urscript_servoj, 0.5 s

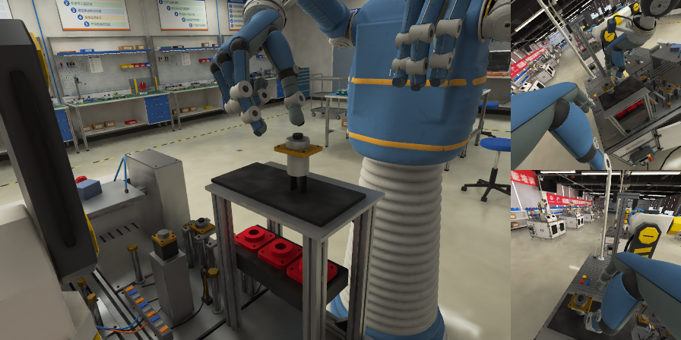R joints 116 -3 42 55 -51 -25 56, 930 139 1389, 4 46 -89, 100 -1 3, 43, tips 27 27 197, 27 123 200, 11 70 119, -18 65 106. L joints 153 36 29 112 -83 -42 61, 687 294 1449, 0 0 -100, -100 0 0, 154, tips 27 17 196, 37 -167 198, 7 -168 200, -22 -169 194. Torso joints 566. Camera 1330 514 1498, -63 -69 -35, -72 69 -6
servoj([2.0177, -0.0555, 0.7299, 0.9587, -0.8908, -0.4419, 0.9840]) # right
rq_move(183) # right
set_thumb([0.027, 0.027, 0.197]) # right
set_index([0.027, 0.123, 0.200]) # right
set_middle([0.011, 0.070, 0.119]) # right
set_ring([-0.018, 0.065, 0.106]) # right
servoj([2.6751, 0.6344, 0.4995, 1.9524, -1.4535, -0.7259, 1.0619]) # left
rq_move(0) # left
set_thumb([0.027, 0.017, 0.196]) # left
set_index([0.037, -0.167, 0.198]) # left
set_middle([0.007, -0.168, 0.200]) # left
set_ring([-0.022, -0.169, 0.194]) # left
set_torso([0.566])

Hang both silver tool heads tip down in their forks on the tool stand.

servoj([2.0044, -0.1165, 0.7147, 0.9003, -0.8813, -0.4390, 1.0112]) # right
set_index([0.026, 0.122, 0.200]) # right
servoj([2.6755, 0.6327, 0.5006, 1.9533, -1.4530, -0.7261, 1.0642]) # left
